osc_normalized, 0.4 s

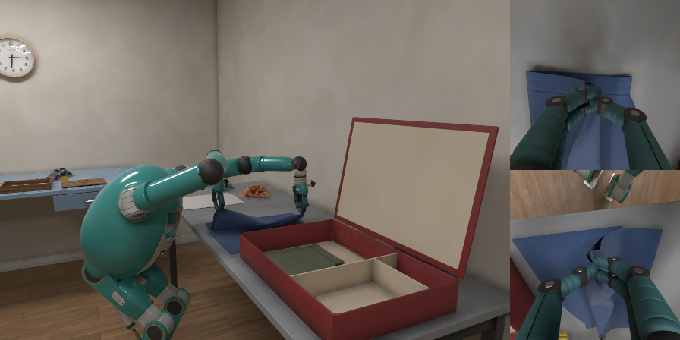R 346 56 130, 7 8 -99, -53 85 3, 0, tips 0 -6 142, 12 6 144, -12 6 144. L 695 283 80, 8 14 -99, 58 -82 -7, 0, tips 0 -1 141, 12 1 143, -12 -1 144. Base. Camera 778 -1497 608, -17 97 -18, 98 18 0

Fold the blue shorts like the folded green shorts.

[0.214, -0.334, -0.091, 0.118, -0.143, -0.086, 1.00, 0.000, 0.000, 0.000, 0.000, 0.000, 0.000, 0.000, 0.000, 0.000, 0.059, -0.065, -0.055, 0.148, -0.019, 0.026, 1.00, 0.000, 0.000, 0.000, 0.000, 0.000, 0.000, 0.000, 0.000, 0.000, 0.000, 0.000, 0.000]
